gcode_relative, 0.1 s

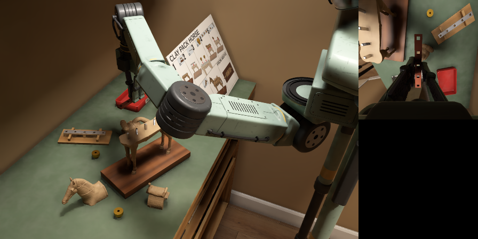R 719 8 186, -1 0 -100, 97 -23 -1, 15. Base. Camera 228 809 792, 31 -74 -60, -91 -41 2

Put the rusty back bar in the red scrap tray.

G91 G1 X11.8 Y-18.8 Z-8.6 A0.0 B0.0 C0.9 S8.9
